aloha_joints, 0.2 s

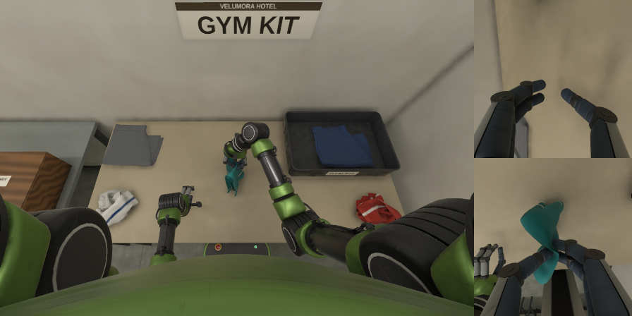R joints -22 6 95 39 -89 118, 449 6 225, -10 0 -99, 0 -100 0, 0, tips 0 -8 143, 12 7 145, -12 9 146. L joints 6 -25 96 3 -70 -10, 367 227 72, 67 -7 -74, -74 1 -67, 24, tips 0 21 145, 12 -20 146, -12 -20 146. Torso joints 844. Base. Head 0 64. Camera 94 1 1028, 44 0 -90, 0 -100 0
[0.113, -0.430, 1.679, 0.058, -1.220, -0.183, 0.19, 0.000, 0.021, 0.145, 0.012, -0.020, 0.146, -0.012, -0.020, 0.146, -0.382, 0.108, 1.664, 0.674, -1.560, 2.059, 0.00, 0.000, -0.008, 0.143, 0.012, 0.007, 0.145, -0.012, 0.009, 0.146, 0.844, 0.000, 0.000, 0.000, -0.001, 1.117]

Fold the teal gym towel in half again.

[0.113, -0.430, 1.679, 0.058, -1.220, -0.183, 0.19, 0.000, 0.022, 0.145, 0.012, -0.020, 0.147, -0.012, -0.021, 0.146, -0.382, 0.098, 1.615, 0.674, -1.513, 2.025, 0.00, 0.000, 0.020, 0.126, 0.012, -0.013, 0.134, -0.012, -0.014, 0.134, 0.844, 0.000, 0.000, 0.000, -0.002, 1.117]
